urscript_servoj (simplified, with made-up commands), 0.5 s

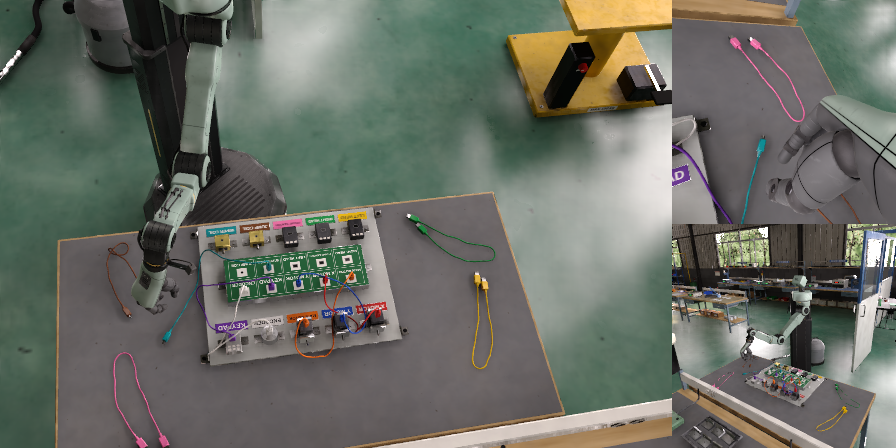R joints 54 47 77 -8 -105 32, 487 -559 945, 7 30 -95, 4 -95 -30, 12, tips 20 34 149, 21 77 150, 8 53 90, -14 48 80. Torso joints 573. Base. Camera 1217 -895 2754, -27 40 -87, 74 67 8
servoj([0.9491, 0.8249, 1.3379, -0.1325, -1.8355, 0.5610])
rq_move(229)
set_thumb([0.020, 0.034, 0.149])
set_index([0.021, 0.077, 0.150])
set_middle([0.008, 0.053, 0.090])
set_ring([-0.014, 0.048, 0.080])
set_torso([0.573])
set_base([0.000, 0.000, 0.0000])

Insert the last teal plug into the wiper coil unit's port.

servoj([0.8493, 0.7568, 1.3283, -0.4202, -1.7886, 1.1311])
rq_move(228)
set_thumb([0.019, 0.034, 0.149])
set_index([0.021, 0.078, 0.149])
set_middle([0.007, 0.053, 0.089])
set_ring([-0.014, 0.048, 0.079])
set_base([0.000, 0.000, -0.0005])
